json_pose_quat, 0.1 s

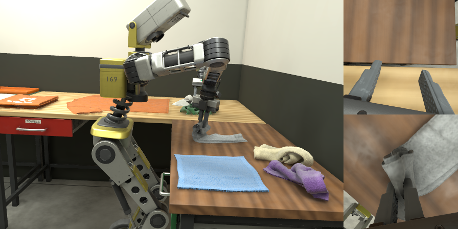R 329 -65 868, -9 5 -99, 85 -51 -11, 10. L 368 292 919, -10 -46 -88, -98 22 0, 55. Base. Camera 134 -1266 1184, 5 97 -22, 100 -4 5
{"right": {"position": [0.329, -0.065, 0.868], "rotation": [0.046, -0.868, -0.493, 0.026], "gripper": 0.010}, "left": {"position": [0.368, 0.292, 0.919], "rotation": [0.188, 0.605, -0.759, 0.153], "gripper": 0.055}, "base": [0.000, 0.000, 0.000]}

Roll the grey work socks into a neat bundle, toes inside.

{"right": {"position": [0.339, -0.070, 0.865], "rotation": [0.105, -0.850, -0.512, 0.063], "gripper": 0.009}, "left": {"position": [0.368, 0.291, 0.919]}}
